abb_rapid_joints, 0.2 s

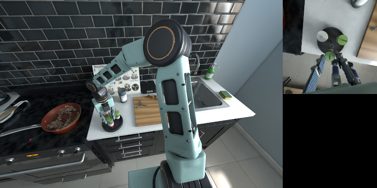R joints 0 32 46 109 -29 52 34, 400 275 123, 0 1 -100, 45 -89 0, 42. Torso joints 442. Base. Camera 3 123 670, 74 -11 -67, -14 -99 0
MoveAbsJ [-0.1,31.8,46.4,108.6,-28.9,51.6,33.6], vmax, fine, tool0;
g_MoveTo 41.6;
Set_torso [441.6];
Set_base [0.0,0.0,0.0];

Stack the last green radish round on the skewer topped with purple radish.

MoveAbsJ [-0.1,31.7,46.3,108.7,-29.0,51.4,33.6], vmax, fine, tool0;
g_MoveTo 50.9;
Set_base [-0.1,-0.1,0.0];
